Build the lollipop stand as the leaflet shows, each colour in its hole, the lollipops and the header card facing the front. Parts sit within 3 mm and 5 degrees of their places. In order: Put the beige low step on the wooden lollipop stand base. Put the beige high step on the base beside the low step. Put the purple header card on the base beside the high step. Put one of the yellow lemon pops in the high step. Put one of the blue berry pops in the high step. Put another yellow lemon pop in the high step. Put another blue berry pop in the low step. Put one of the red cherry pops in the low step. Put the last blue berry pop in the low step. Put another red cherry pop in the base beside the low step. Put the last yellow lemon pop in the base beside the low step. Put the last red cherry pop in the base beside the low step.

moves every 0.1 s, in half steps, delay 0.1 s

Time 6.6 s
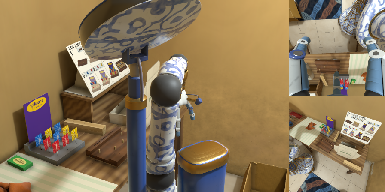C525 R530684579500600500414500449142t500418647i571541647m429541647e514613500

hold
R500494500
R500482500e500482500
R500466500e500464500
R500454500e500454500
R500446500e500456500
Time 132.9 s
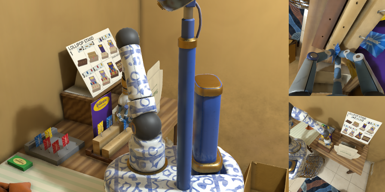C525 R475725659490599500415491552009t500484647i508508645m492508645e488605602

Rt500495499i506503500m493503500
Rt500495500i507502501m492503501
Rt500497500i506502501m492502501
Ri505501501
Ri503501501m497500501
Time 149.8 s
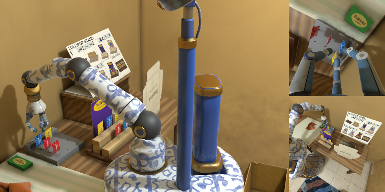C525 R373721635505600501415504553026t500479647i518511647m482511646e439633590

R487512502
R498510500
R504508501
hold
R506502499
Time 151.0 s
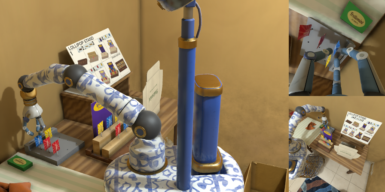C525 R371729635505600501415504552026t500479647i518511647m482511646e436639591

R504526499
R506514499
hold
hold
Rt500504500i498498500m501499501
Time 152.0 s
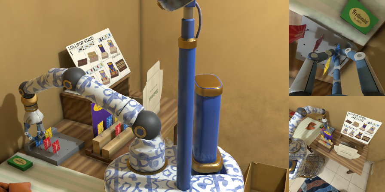C525 R371734636505600502415503552014t500486647i513508647m486508647e435641591

Rt500503498i497498498m503498498
Rt500506496i493496495m507495495
Rt500509494i490493493m510493493
hold
Ri492492495m506494497
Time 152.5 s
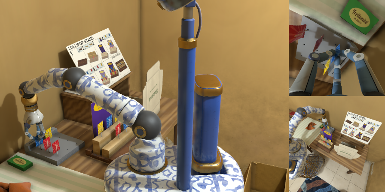C525 R371734636505600502415504552008t500487646i510508646m491507645e435641591

Rm504494497
Ri493492495m503494498
hold
hold
Ri494491495m503494497
R505500497
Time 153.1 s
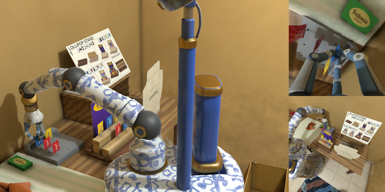C525 R371734636505600502415504552008t500487646i510507646m491507645e435641591

hold
R504500499m502494498
hold
hold
hold
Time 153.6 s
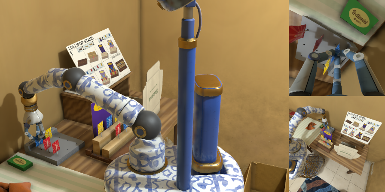C525 R371734635505600502415504552008t500487647i511507645m491506645e435641591

R504488499t500510495i494491495m501494498
R506474499
R509452498
R515434499
R532416502500498502500i495491496m500495499
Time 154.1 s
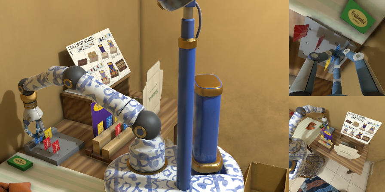C525 R371726635505600502415503552008t500486647i510506645m491506645e437636590

R551412502
R571416494500498502500
R582428486502498502500
R590440478
R594450470500498500500
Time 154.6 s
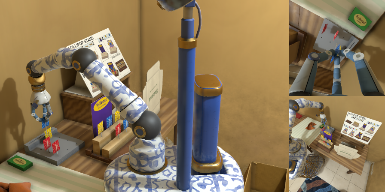C525 R386705633502600503414500550008t500486647i511506645m491506645e453613584

R599460467500498500500t501511495m499494499
R605468464500498502500
R609480467500496502500
R608488471
R611498478498498500500
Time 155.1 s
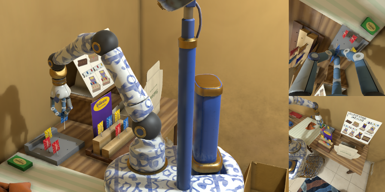C525 R412696624500600504412498548008t500486647i510506645m491506645e476596573

R611506484498498502500
R611516494500498502500
R612526502500498500500
R605538513500498500500
R600546520500498500500
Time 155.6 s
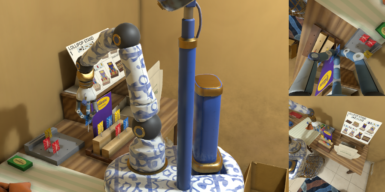C525 R440700621497600504411496546008t500486647i510506645m491505645e492591568

R587550524500498500500
R569552524500498500500
R547548520
R530542514
R516532509
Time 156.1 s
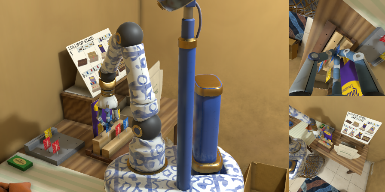C525 R458713627496600503411495545008t500486647i510506645m491505645e490593573

R507524504
R504516501
R504510501
hold
hold
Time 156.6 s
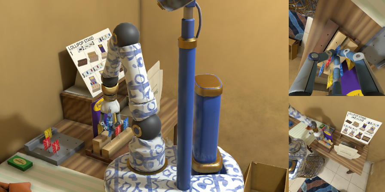C525 R459717627497600504411495545008t500486647i510506645m491505645e488593576

hold
hold
hold
R505504503
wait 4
R502504498502498500500
R503508496502496500500
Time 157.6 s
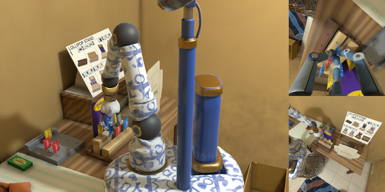C525 R459717627497600504411495545008t500486647i510506645m491505645e488593576

R503510496
R504512501502498498500
R504512503
R504512503500498500500
R501512504
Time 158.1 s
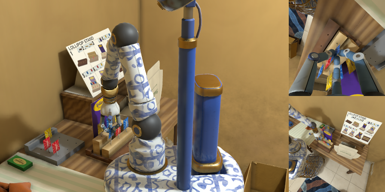C525 R459720627497600505410495543008t500486647i510506645m491505645e487594577

R501512506500500502500t501512494i496492496m500495499
R501512504499500504500
R501512504499500506500
R501512506499500506500
R499512506497500505500
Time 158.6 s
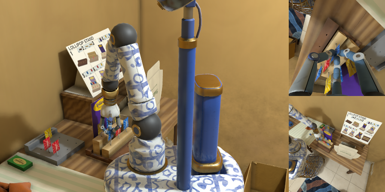C525 R458722628495600505410493542008t500486647i510506645m490506645e486595580

R499512504
R501510504499500504500
R501510504499500504500
R502510502
R502510502500500502500
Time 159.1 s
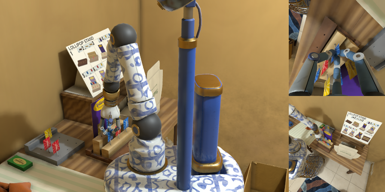C525 R457725629492600503410491542008t500487647i511506645m490506645e485596583

R504508503
R504506501500500502500
R502502500
hold
hold
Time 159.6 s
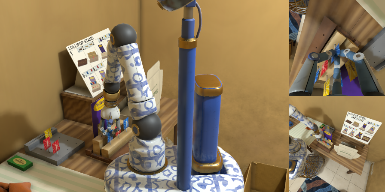C525 R457725629491600503410491542008t500487646i511506645m491506645e485596583

hold
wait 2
R502504500502500498500
R500502498504500499500
R500502498505500497500
R500504498505500497500t500509496i496494497m500496499
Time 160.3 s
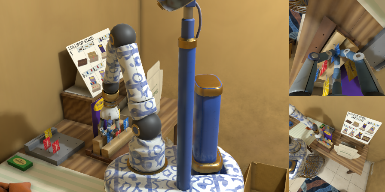C525 R457725628493600506410491542008t500487646i511506645m491506645e484596582

Rt500503499i499498499m500498500
Rt500499500i501500500m499500500
Rt500498500i501500500m499500500
Rt500498500i502500500m498501500
R504502501t500498500i503501500m497501500
R504502501t500495500i506503500m494503500
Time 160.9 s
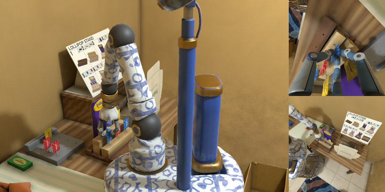C525 R456725628494600507410491542012t500484647i512508646m490507646e484596581

Rm494503501
Ri504502501m495502501
hold
hold
Rm498500500
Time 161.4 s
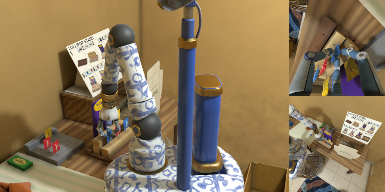C525 R456725628493600507410491542024t500479647i518511647m483510646e484596581

hold
hold
R504492501
R504478501
R502460498
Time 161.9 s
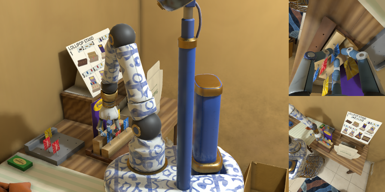C525 R456723628493600507410491542025t500479647i518511647m482510646e485595579

R497448495
R481446484498502498500
R459450471
R434464464499504496500
R415482464497506495500
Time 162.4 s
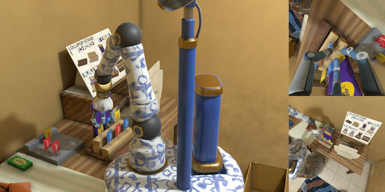C525 R447710622495600507410493544025t500479647i518511647m482510646e490592569

R401500474497506495500
R397516485497504495500
R399526496497504495500
R399534504497506495500
R402538511497506495500
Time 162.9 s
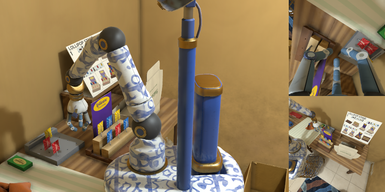C525 R420713619502600504412500548025t500479647i518511647m482510646e471598574

R405540513496504497500
R414536513498502500500
R427530510498502500500
R444524505500502500500
R461518502500502500500
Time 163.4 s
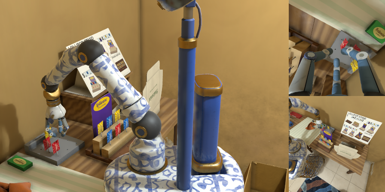C525 R398721622506600502414504551025t500479647i518511647m482510646e453611579

R477514501
R489512502
R498510502
R502508500
hold
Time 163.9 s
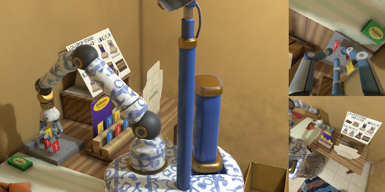C525 R394724622506600502414504551025t500479647i518511647m482510646e449614580

hold
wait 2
R504510499500502500500
R505520497500502502500
R504534499498502502500
R504544499
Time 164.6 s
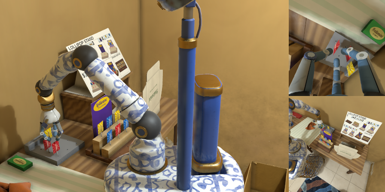C525 R394727621505600502415503552025t500479647i518511647m482510646e448616581

R504540499500502500500
R504526501
R504512501
R504506501
hold
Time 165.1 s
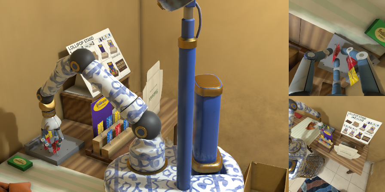C525 R394734621505600501415504553025t500479647i518511647m482510646e446619582

Rt500506500i496497500m504498500
hold
Rt500506500i495497500m504498500
Rt500506500i495497500m504498500
Rt500506500i495497500m504498500
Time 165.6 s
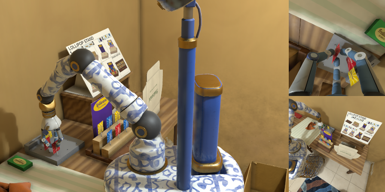C525 R394734621505600501415504553016t500485647i514508647m485508646e446619582

Rt500501499i499499499m501500500
Rt500504497i495497496m505497497
Rt500507496i491494494m509494495
Rt500510495i489493494m510493494
hold
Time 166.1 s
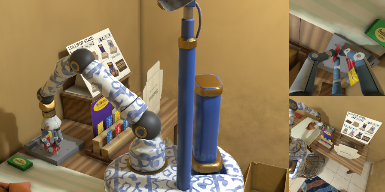C525 R394734621505600501415504553010t500487647i510507645m488508646e446619582

Ri495494496m507493495
Ri497493497m503494497
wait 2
Ri498492498m502493498
hold
R502500498
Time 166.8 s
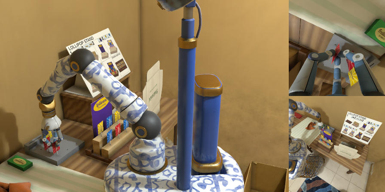C525 R394734621505600501415504553007t500487647i508507645m491507645e446619582

hold
hold
R504500501t500510495i499492497m501493497
hold
R504498501
R502488500t500511495i500492498m500493498
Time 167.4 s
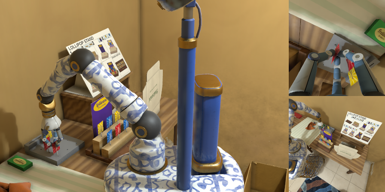C525 R394734621505600501415504553007t500486647i508506645m491506644e446618582

R504474501
R509460498
R519450496
R545452489500500502500
R573460482
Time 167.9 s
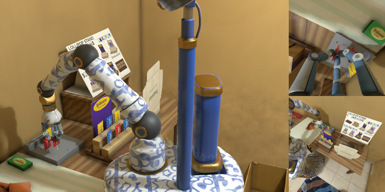C525 R398723620504600501415503553007t500486647i508506645m491506644e453611579

R597468477500500502500
R607476475
R613484474500498502500
R617488477
R618492483500500502500
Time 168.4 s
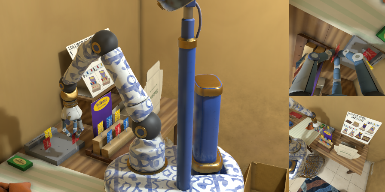C525 R425717613501600502415500552007t500486647i508506645m491506644e473597573

R618496491
R619500506t500512494m500493499
R616502522498500502500
R610504543500500502500
R604508560500500502500
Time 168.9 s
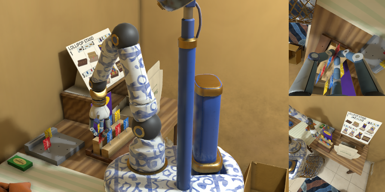C525 R455717615498600502415498552007t500486647i508506645m491506645e490592570

R595512575
R589514584500498500500
R582516588
R576518589502500502500
R568520587
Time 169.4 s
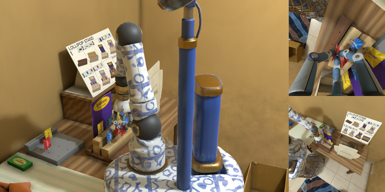C525 R477720636496600501414496551007t500486647i508506645m491506645e490595583

R559520579
R546520563
R534518546
R523516529502500500500
R513516515
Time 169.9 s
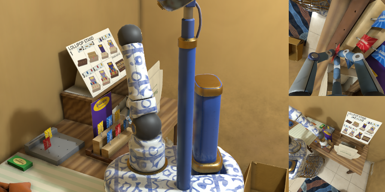C525 R487724651496600502414496551007t500486647i508506645m491506645e491601596

R509514508
R504510503
R502506500
hold
hold
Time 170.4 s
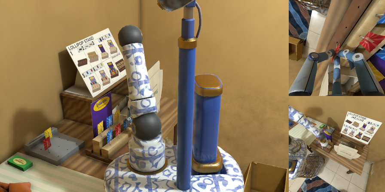C525 R488726652496600502414495551007t500486647i508506645m491506645e491602598

hold
hold
R504504501
hold
R504504501
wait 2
R502506498
R500508498
R500510498
R500512498
R502514498
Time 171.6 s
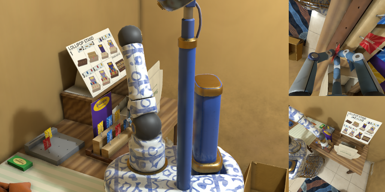C525 R488727651496600502414495551007t500486647i508506645m491506645e491602598

R502514500
R502514502
R501512504500500502500
R501512506
R501512506497500504500
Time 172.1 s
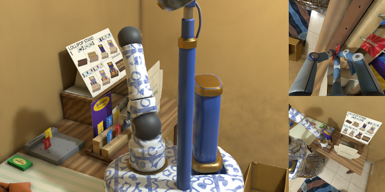C525 R487730652495600502414495551007t500486647i508506645m491506645e490604601

R499512504497500505500
R499512504499500506500
R499510504499500506500
R499512504
R499512504499500504500
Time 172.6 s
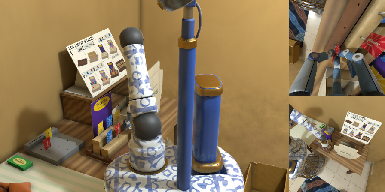C525 R486732653491600500415492551007t500486647i508506645m490506645e492605604

R500510502
R502510500
R502510500500500502500
R502502500
hold
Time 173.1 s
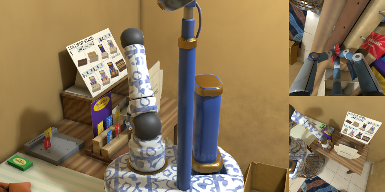C525 R486733653490599500415491552007t500487647i508506645m491506645e493606605

hold
hold
hold
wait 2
R504504501
R504506501
